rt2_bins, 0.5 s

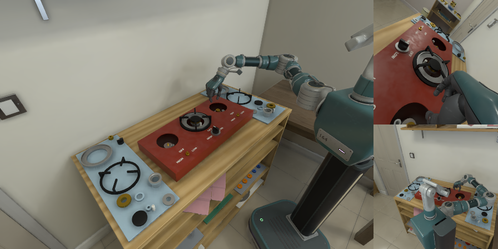R 328 -540 997, 1 0 -100, 94 35 1, 20, tips 15 22 124, 15 71 125, 6 43 74, -10 41 66, -21 40 59. Base. Camera 744 342 1558, -21 -76 -61, -96 29 -4

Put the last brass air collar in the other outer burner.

0 128 128 128 128 128 128 202 128 128 128 128 128 128 128 128 128 128 128 128 128 128 128 207 167 128
